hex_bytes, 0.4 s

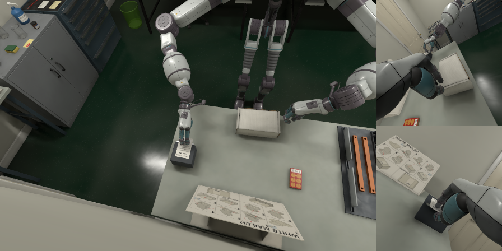R -129 1010 444, -9 81 -58, -13 -58 -80, 14, tips 22 40 153, 30 73 155, 6 77 155. L 416 938 505, -17 98 1, 98 17 -1, 8, tips 22 -44 153, 30 -72 155, 6 -72 154. Base. Camera 1094, -10 88 47, 99 12 0

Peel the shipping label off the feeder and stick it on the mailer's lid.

800800800800800800FFF8008237F78027CD7F07FF7E67F5800800800800800800EED800800800800800800800800800800800800
